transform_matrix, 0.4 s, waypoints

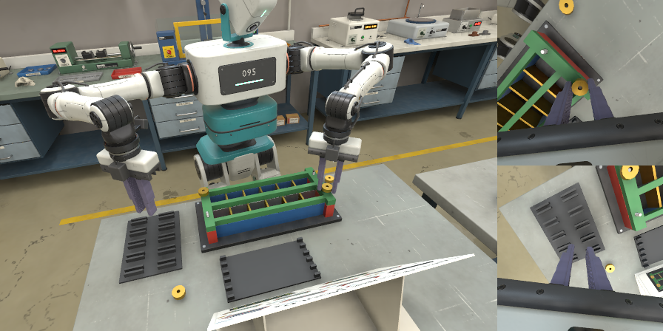R 408 -410 982, 1 0 -100, 68 73 1, 23. L 492 90 924, 0 0 -100, 72 69 0, 30. Base. Camera 976 -356 1464, -75 31 -59, 41 91 -4
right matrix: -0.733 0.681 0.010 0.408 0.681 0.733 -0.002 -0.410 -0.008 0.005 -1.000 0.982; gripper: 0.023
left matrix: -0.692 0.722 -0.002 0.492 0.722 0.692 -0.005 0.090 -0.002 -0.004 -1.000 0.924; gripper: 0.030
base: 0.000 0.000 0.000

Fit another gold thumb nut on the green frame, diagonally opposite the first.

left matrix: 0.113 0.994 -0.004 0.492 0.994 -0.113 -0.001 0.090 -0.002 -0.004 -1.000 0.923; gripper: 0.000
